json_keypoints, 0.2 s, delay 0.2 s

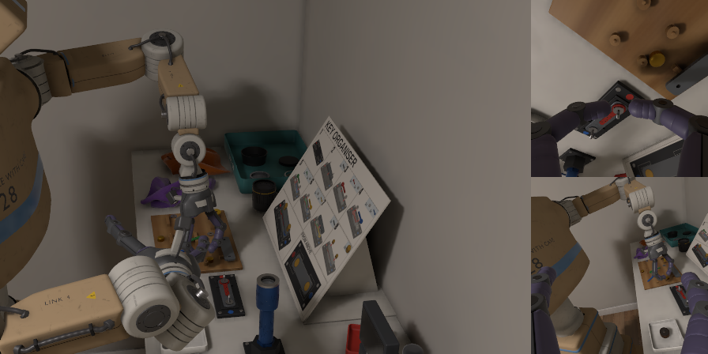R 384 -161 1132, -29 95 -7, 91 26 -33, 126, tips 0 -74 146, 0 74 147. L 411 186 873, 18 -18 -97, 56 83 -5, 16, tips 0 17 130, 0 -16 130. Base. Camera 587 -1134 1716, -4 90 -44, 100 6 3
{"right": {"points": [419.4, -275.8, 1140.3, 317.7, -180.2, 1156.0, 450.4, -142.6, 1107.9], "thumb": [0.0, -74.4, 146.1], "index": [0.0, 73.6, 146.7]}, "left": {"points": [389.9, 207.5, 989.5, 421.3, 201.0, 872.4, 401.1, 171.1, 874.2], "thumb": [0.0, 16.8, 130.1], "index": [0.0, -15.9, 130.4]}, "base": [0.0, 0.0, 0.000]}

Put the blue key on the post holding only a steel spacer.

{"right": {"points": [419.3, -275.3, 1140.1, 317.6, -179.7, 1155.7, 450.4, -142.2, 1107.7]}, "left": {"points": [335.6, 254.7, 983.6, 364.6, 237.7, 867.0, 370.8, 204.2, 879.1], "thumb": [0.0, 16.2, 130.0], "index": [0.0, -15.5, 130.3]}, "base": [0.2, -0.1, 0.000]}
